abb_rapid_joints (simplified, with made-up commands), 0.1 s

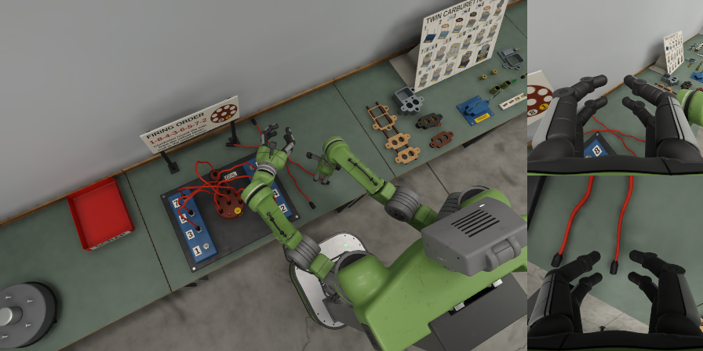R joints -26 -17 96 29 54 -139 128, 463 -10 75, 0 0 -100, 66 -75 0, 40, tips 18 -28 146, 18 28 146, -18 28 146, -18 -29 146. L joints 23 -11 87 69 99 -109 93, 572 161 412, 69 -68 -26, -70 -71 0, 22, tips 19 19 147, 18 -19 146, -18 -19 147, -18 19 147. Torso joints 612. Base. Camera 188 447 1354, 28 -17 -95, -45 -89 3
T_ROB_R: MoveAbsJ [-26.0,-16.7,96.4,29.0,53.7,-139.3,128.1], v10, fine, tool0;
T_ROB_R: g_MoveTo 40.0;
T_ROB_R: Set_thumb [18.5,-27.8,146.4];
T_ROB_R: Set_index [18.4,28.1,146.3];
T_ROB_R: Set_middle [-18.4,28.0,146.2];
T_ROB_R: Set_ring [-18.4,-28.7,146.1];
T_ROB_L: MoveAbsJ [22.8,-10.8,87.1,68.8,98.6,-109.4,93.3], v10, fine, tool0;
T_ROB_L: g_MoveTo 22.3;
T_ROB_L: Set_thumb [18.8,19.4,147.1];
T_ROB_L: Set_index [18.4,-19.0,146.2];
T_ROB_L: Set_middle [-18.4,-19.2,146.6];
T_ROB_L: Set_ring [-18.4,19.3,146.7];
Set_torso [612.4];
Set_base [0.0,0.0,0.0];

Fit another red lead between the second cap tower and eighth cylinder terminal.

T_ROB_R: MoveAbsJ [-25.8,-18.1,94.6,30.3,50.9,-135.8,129.8], v80, fine, tool0;
T_ROB_R: g_MoveTo 32.0;
T_ROB_R: Set_thumb [18.5,-22.8,146.4];
T_ROB_R: Set_index [18.4,24.1,146.3];
T_ROB_R: Set_middle [-18.4,24.0,146.2];
T_ROB_R: Set_ring [-18.4,-24.7,146.1];
T_ROB_L: Set_index [18.4,-19.4,146.1];
T_ROB_L: Set_middle [-18.4,-19.4,146.5];
T_ROB_L: Set_ring [-18.4,19.9,146.6];
